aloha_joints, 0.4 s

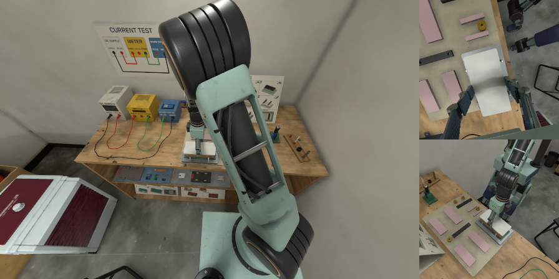R joints -46 34 -23 112 21 38 102, 435 209 83, 1 0 -100, -100 2 -1, 81. Torso joints 359. Base. Camera -4 138 690, 63 3 -78, 4 -100 0
[-0.807, 0.586, -0.406, 1.951, 0.358, 0.669, 1.773, 0.59, 0.359, 0.000, 0.000, 0.000]

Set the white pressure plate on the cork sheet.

[-0.790, 0.620, -0.385, 1.956, 0.379, 0.629, 1.755, 0.52, 0.359, 0.000, 0.000, 0.000]
